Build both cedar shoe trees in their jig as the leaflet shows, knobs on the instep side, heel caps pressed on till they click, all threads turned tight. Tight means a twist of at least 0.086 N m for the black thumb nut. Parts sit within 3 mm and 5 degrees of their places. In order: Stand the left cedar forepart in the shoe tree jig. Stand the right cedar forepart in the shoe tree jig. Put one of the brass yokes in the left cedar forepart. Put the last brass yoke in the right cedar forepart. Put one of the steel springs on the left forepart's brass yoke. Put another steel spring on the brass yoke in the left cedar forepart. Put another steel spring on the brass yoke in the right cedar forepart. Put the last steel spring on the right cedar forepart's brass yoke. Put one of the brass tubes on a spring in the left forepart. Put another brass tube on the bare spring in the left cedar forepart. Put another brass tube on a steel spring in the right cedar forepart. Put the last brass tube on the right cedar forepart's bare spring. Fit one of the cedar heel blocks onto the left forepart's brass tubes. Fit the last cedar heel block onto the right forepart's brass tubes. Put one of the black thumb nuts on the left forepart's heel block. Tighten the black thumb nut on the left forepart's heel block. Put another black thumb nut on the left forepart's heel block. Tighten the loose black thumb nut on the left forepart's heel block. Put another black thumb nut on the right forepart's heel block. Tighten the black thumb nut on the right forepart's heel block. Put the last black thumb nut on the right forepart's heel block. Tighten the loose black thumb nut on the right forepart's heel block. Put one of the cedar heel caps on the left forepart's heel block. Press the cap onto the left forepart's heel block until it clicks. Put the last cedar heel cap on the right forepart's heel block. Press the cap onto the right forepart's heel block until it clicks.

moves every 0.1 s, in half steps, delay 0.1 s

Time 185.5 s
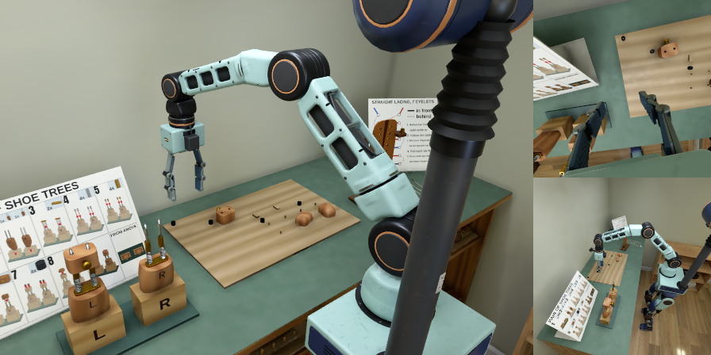C527 R451648513500600499573501569074e516554458

R549562600502496501500
R547564599502496501500
R547566599
R545568597502498501500
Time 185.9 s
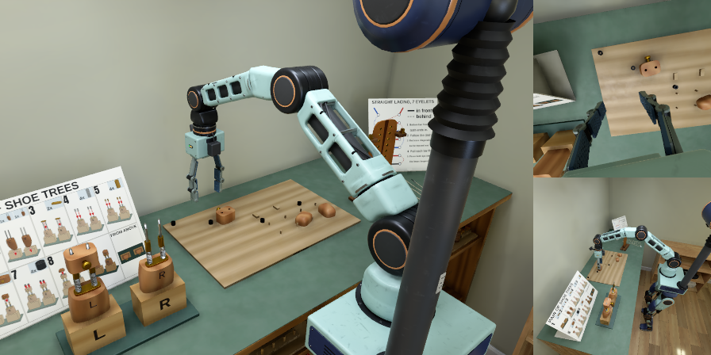C527 R463664538500600499570500571074e518569475

R545568592502498501500
R538564577
R526556559
R514542535
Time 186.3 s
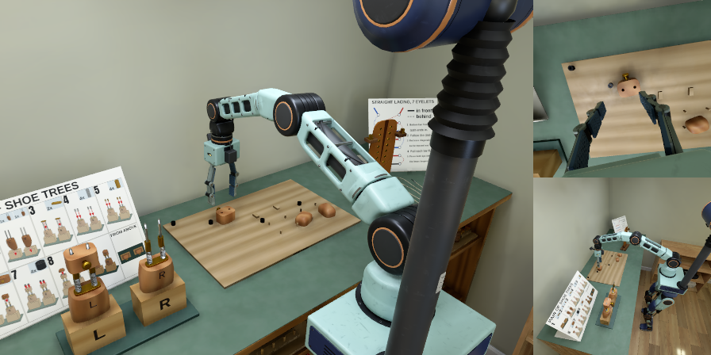C527 R471678555500600499570501572074e520586485

R507530518
R502512507
hold
R500500500
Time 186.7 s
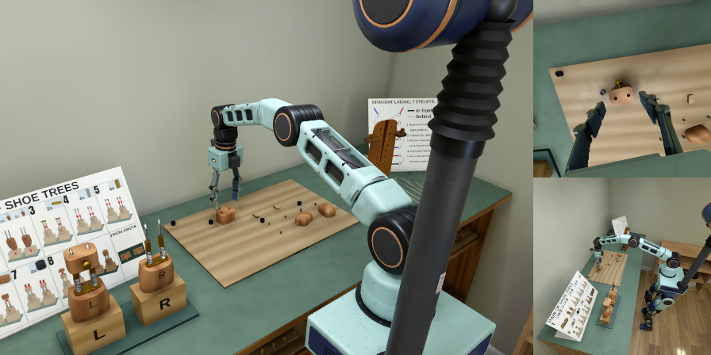C527 R472681557500600500570500572074e520590487

hold
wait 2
R500508500
R498520499
R498536499
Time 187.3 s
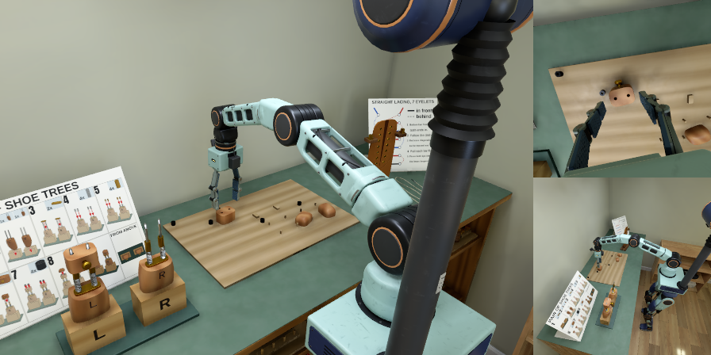C527 R472683557500600500570500572074e520591487

R499546502
R499540502
R500526500
R500510500
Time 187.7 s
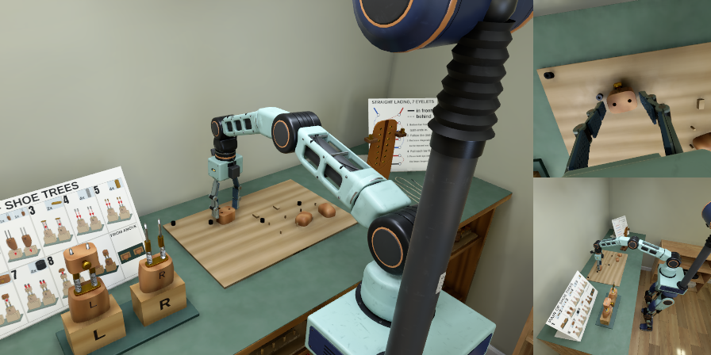C527 R472691557500600500570500572074e519595487

hold
hold
R500500500
R500500500500500500460
R500500500500500500460
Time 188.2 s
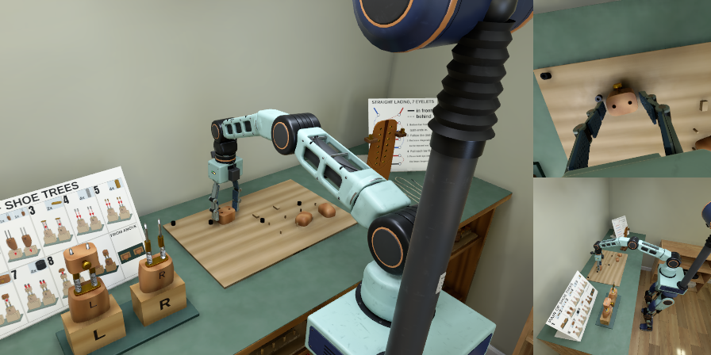C527 R472692557500600500570500572074e519596488

R500500500500500500460
R500500500500500500460
R500500500500500500490
R500500500500500500490
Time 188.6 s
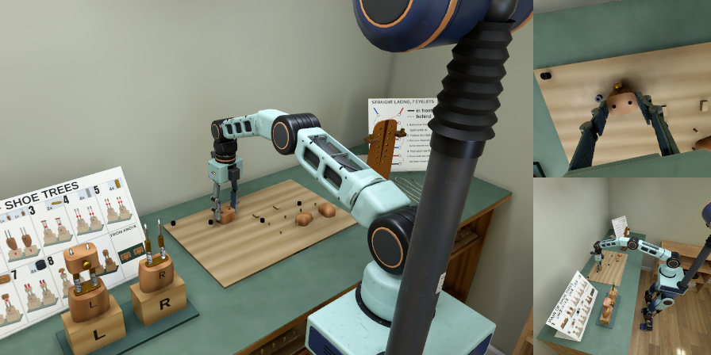C527 R472692557500600500570500572058e519596488

R500500500500500500490
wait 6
R500488500
R500472497
R499446492500496500500
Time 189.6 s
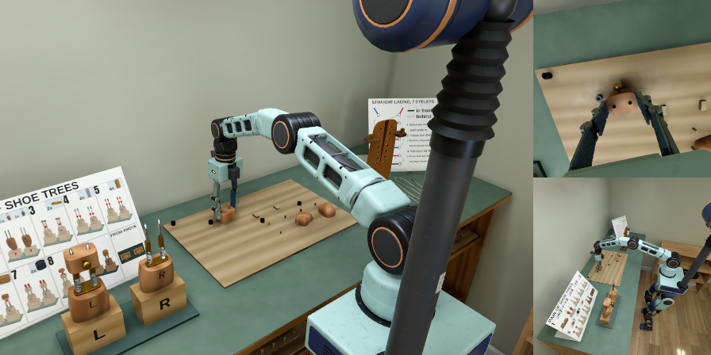C527 R472690557500600500570500572058e519595487

R496426482500492500500
R488412459498480499500
R483412435498464499500
R481418424501448498500
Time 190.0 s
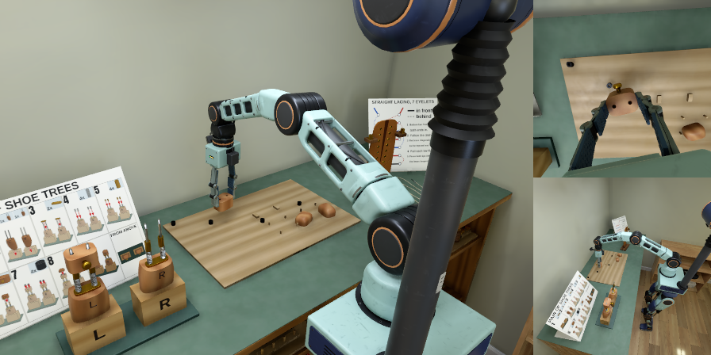C527 R469672548500600500557500582058e521576481

R481428424500438500500
R482438433498434499500
R485446439498434499500
R484448441498432499500
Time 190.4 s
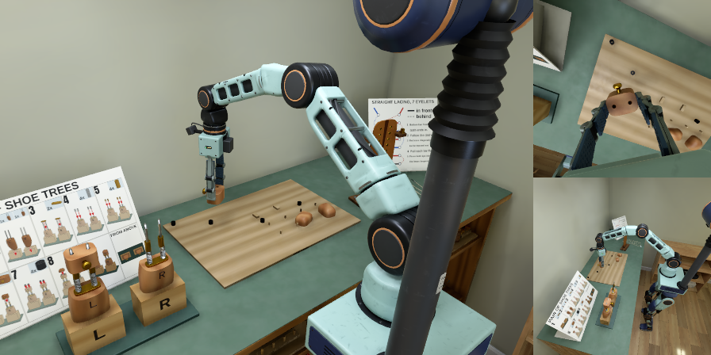C527 R465658533500600501512499599058e524561473

R485448439498432499500
R485452439498434499500
R485452439500432500500
R483452438500432500500
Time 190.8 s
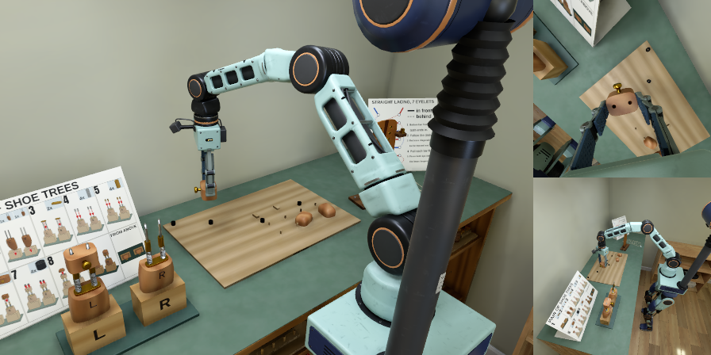C527 R462647520500600501461499592058e528552466

R483452438498432499500
R483454435498432499500
R483454435499432502500
R483456435499434502500
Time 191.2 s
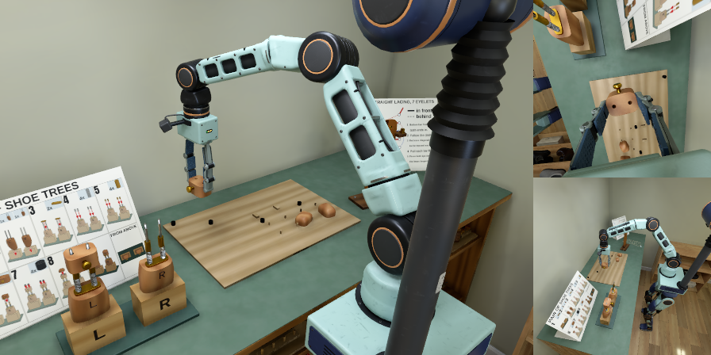C527 R459638508500600501424500565058e530547462

R484458437498434499500
R483460435498434499500
R482460433500432500500e511486485
R483462431500432500500
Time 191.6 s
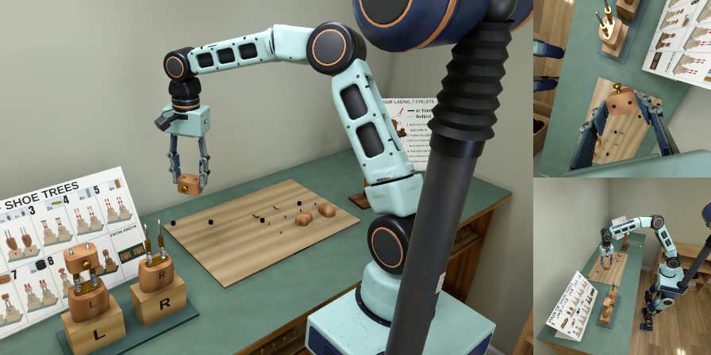C527 R454627491500600501401500513058e534541456

R483466431500434500500
R479468423497434500500
R477468416498436499500
R475472408500442500500
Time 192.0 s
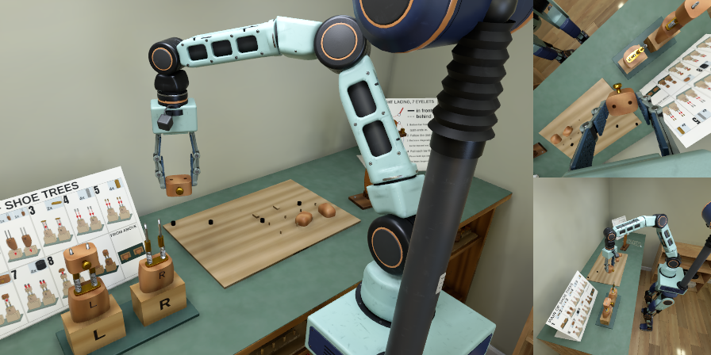C527 R450620475500600500407500463058e534539452

R475478402500452500500
R475488408500466500500
R479496420497480500500
R486502445497492500500
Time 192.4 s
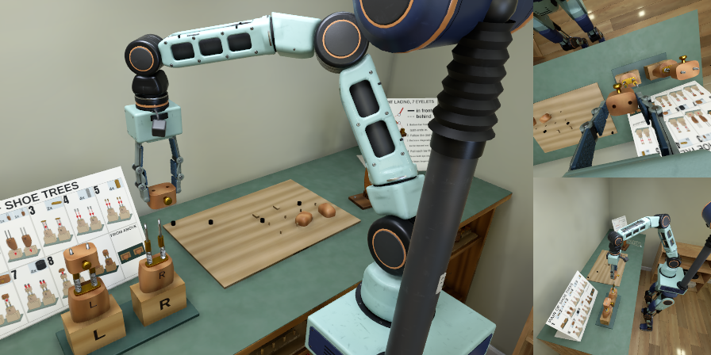C527 R445617455500600500420500439058e532537447

R492504467
R496504485
hold
hold
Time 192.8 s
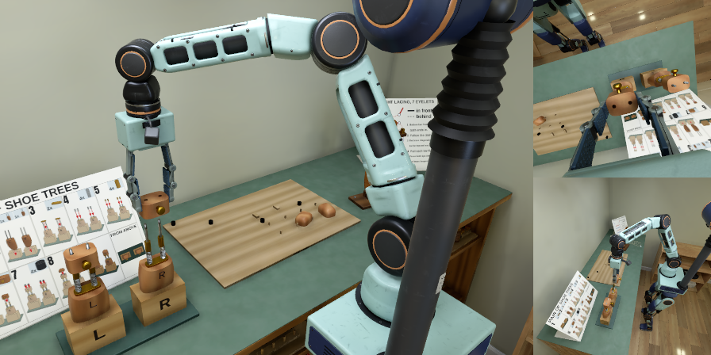C527 R444617450500600500421500439058e531537446

R500500500500498500500
hold
R500500500500500500500
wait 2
R499502502
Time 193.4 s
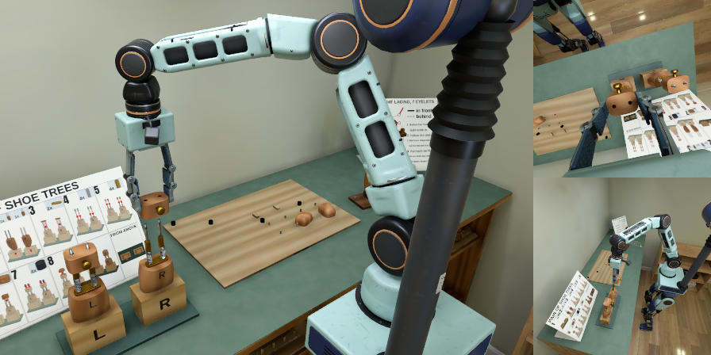C527 R444618450500600500421500438058e531537446

R498504503502500501500
R498508503503500502500
R498510503503500502500
R496508505503500502500
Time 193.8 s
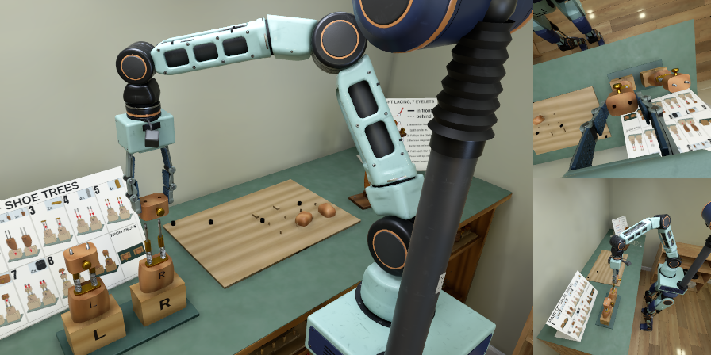C527 R443619451499600502421500438058e531537446

R496508505
R498510503503500502500
R496510502
R496508502503500502500
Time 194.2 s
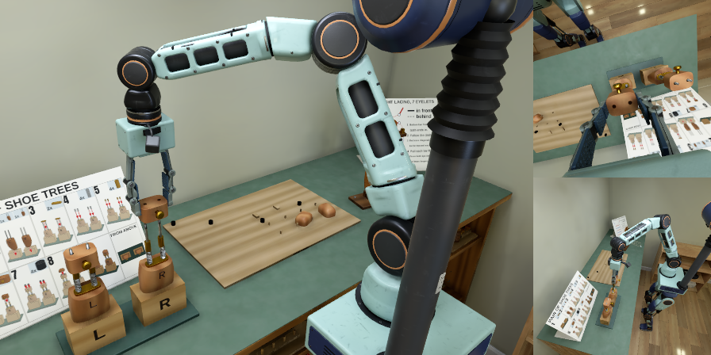C527 R442621452497600504421500438058e531537446

R496510505
R498510503503500502500
R498510503
R499510502
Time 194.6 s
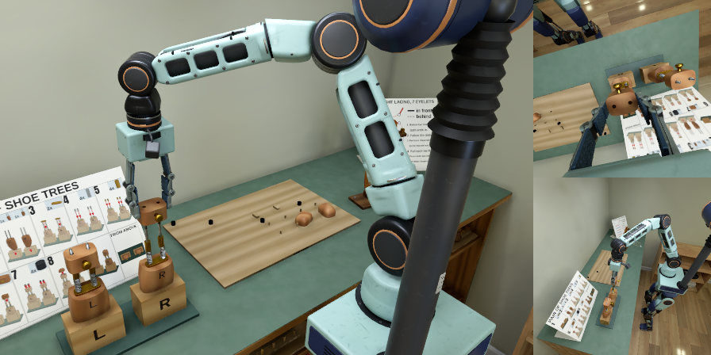C527 R442623452496600505421500438058e531537445

R499510502
R499510502
R500510500
R501510498
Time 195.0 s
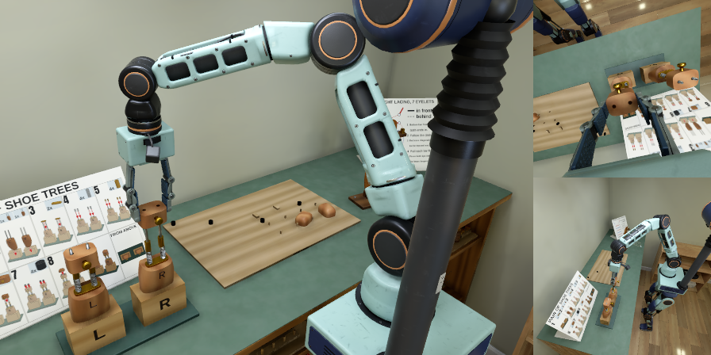C527 R441626453496600505421500438058e531538446

R501510498
R501510498
R501512498
R501512498
